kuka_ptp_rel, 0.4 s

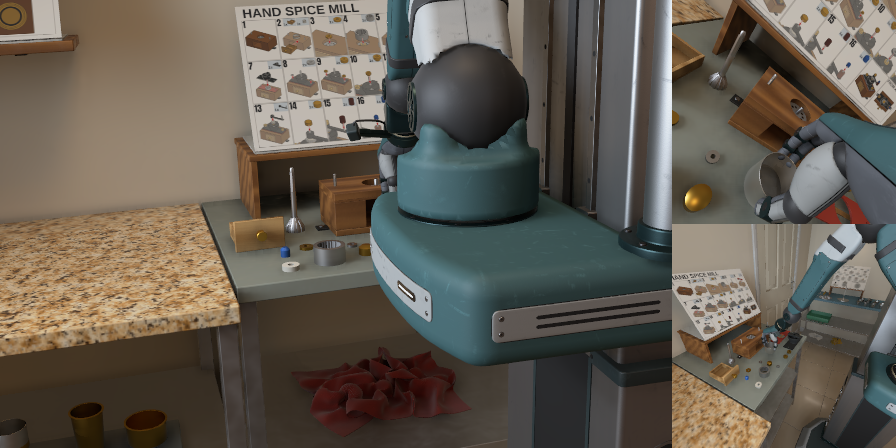R joints 99 35 116 -8 0, -8 -539 912, 0 0 -100, -15 -99 0, 51, tips 15 13 124, 21 78 125, 4 79 125. Torso joints 672. Base. Camera 344 767 1273, -18 -94 -28, -98 20 -5

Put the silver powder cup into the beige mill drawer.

PTP_REL {A1 -8.72, A2 -0.21, A3 -5.90, A4 6.37, A5 0.02}
GRIP(35.7)
